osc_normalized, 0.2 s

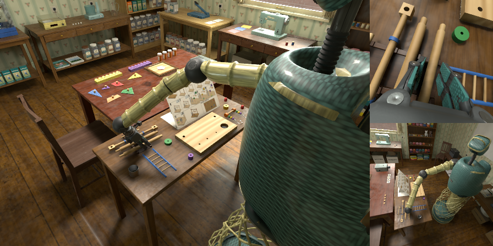R 800 77 33, -4 -50 -87, -100 9 0, 37. Base. Camera -87 604 977, 56 -55 -62, -70 -72 0

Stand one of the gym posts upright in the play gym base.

[0.000, 0.000, 0.000, 0.000, 0.000, 0.000, 1.00, 0.000, 0.000, 0.000]
